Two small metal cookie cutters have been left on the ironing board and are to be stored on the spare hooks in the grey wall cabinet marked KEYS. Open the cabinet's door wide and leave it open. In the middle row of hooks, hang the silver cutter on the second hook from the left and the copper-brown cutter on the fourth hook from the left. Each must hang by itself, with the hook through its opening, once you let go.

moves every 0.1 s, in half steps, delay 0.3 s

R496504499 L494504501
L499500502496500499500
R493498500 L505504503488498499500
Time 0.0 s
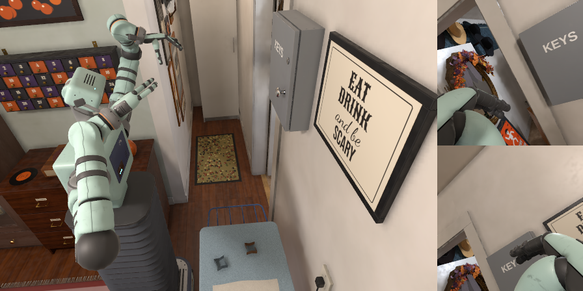C537 R433579429519499598589458482081t513490603i518589604m503590605e414627330 L443582510547588488423533445081t513510603i518411604m503411605e378591562

L514510504480494501500
L520516506470492502500
L524518507466492501500
L527518506466492501500m500501500
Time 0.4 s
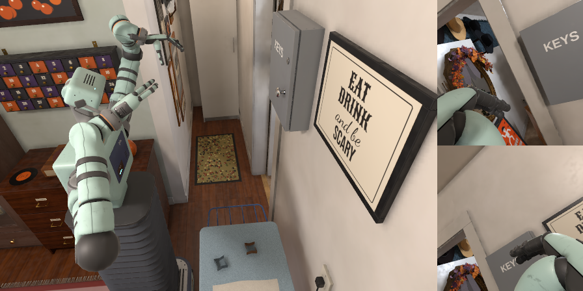C537 R433579429519499598589458482081t513490603i518589604m503590605e413628329 L445582510547587484424530442081t513510603i518411604m503411605e379592563

L527518503464490500500t500499500i500501500
L524518499463490502500
L524516497465490503500t500495501i500504501m500505500
L525516495466488501500t500492502i500505501m500502500
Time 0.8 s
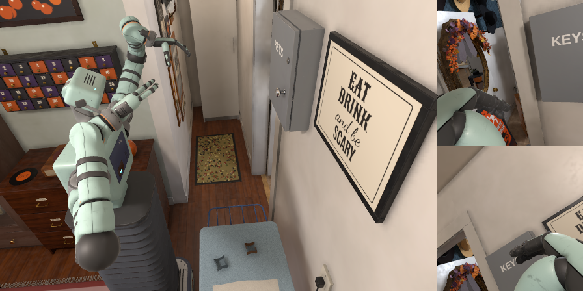C537 R433579429519499598589458483081t513490603i518589604m503590605e413628329 L452586511547581465428513432081t513510603i518411604m503411605e382597566

L527516492466486501500t500482503i500511503m500505501
L527514489466486501500t500495500i500505500m500504500
L527514489466486501500m500504500
L528514487466486501500m500504500
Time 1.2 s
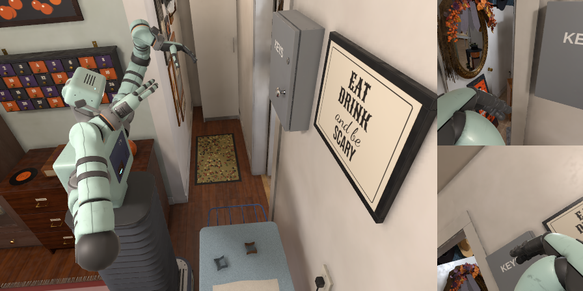C537 R433579429519499598589458483081t513490603i518589604m503590605e413628329 L458590510550570449435492425076t513504605i518416605m503414605e385601568

L527514484466484501500t500494500i500503500m500503500
L527514482467484502500t500501500i500499500
L529514478467482502500i500499500
L530514477467482502500
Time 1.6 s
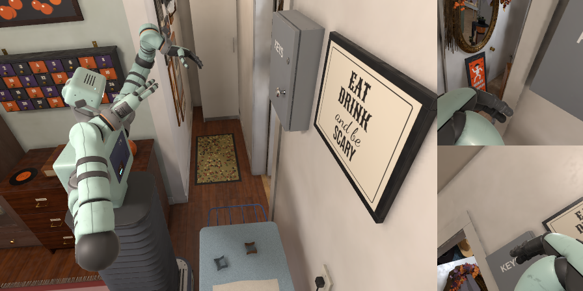C537 R433579429519499598589458483081t513490603i518589604m503590605e413628329 L466593507556555438444471423067t513500605i518421605m504419606e390604568

L530512477467482502500
L529510474467482502500
L530512472467480502500
L532514471469480503500
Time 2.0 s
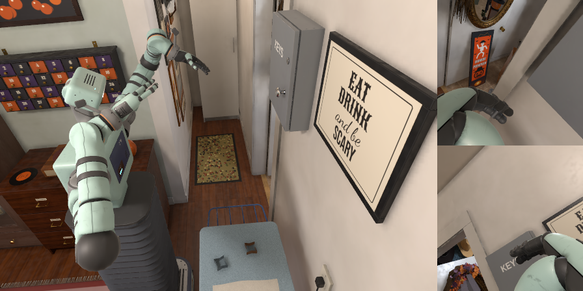C537 R433579429519499598589458482081t513490603i518589604m503590605e413628329 L474595503564541435455451425067t513500605i518420605m504421605e396606567

L534512467470480502500
L535510466470478502500
L535510466470478502500
L536512464470478502500
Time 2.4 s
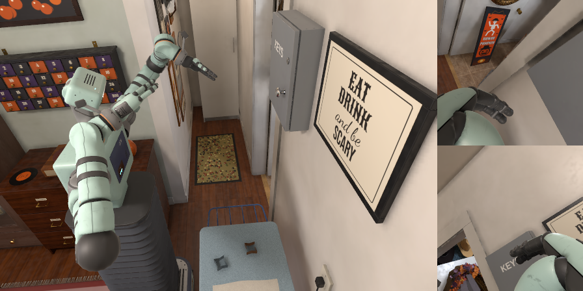C537 R433579429519499598589458482081t513490603i518589604m503590605e413628329 L482598497573527437467433433067t513500605i518420605m504421605e404607563

L537512462470476502500
L538512461470476502500
L539512459470476502500
L540512457471476500500
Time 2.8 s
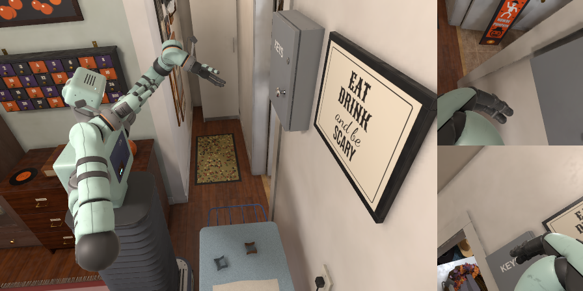C537 R433579429519499598589458482081t513490603i518589604m503590605e413628329 L492600489583515446479419445067t513500605i518420605m504421605e413608557

L543512457474476499500
L544512455474474499500
L542514456472474498500
L540514457475476498500e544520419
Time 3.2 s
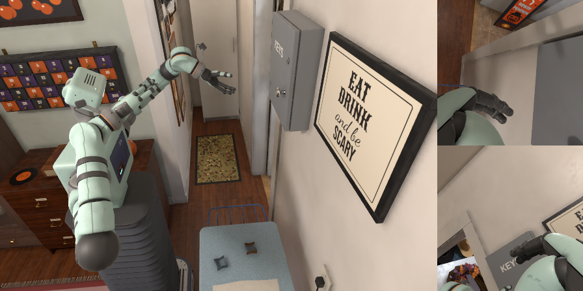C537 R433579429519499598589458482081t513490603i518589604m503590605e413627329 L503602481592506460489408461067t513500605i518420605m504421605e423609546

L532510466479480498500e535514425
L520506477484486499500
L508504488491492499500
hold
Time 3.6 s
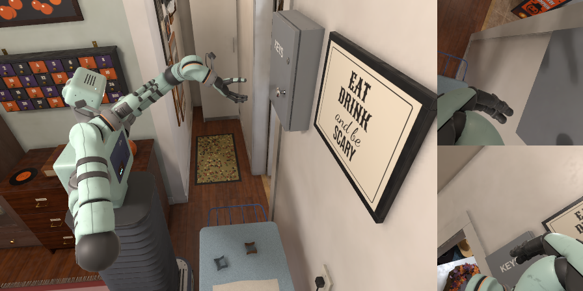C537 R433579429519499598589458482081t513490603i518589604m503590605e413627329 L514605472598499478494403478067t513500605i518420605m504421605e430610533

L493498503498500499500
hold
hold
hold
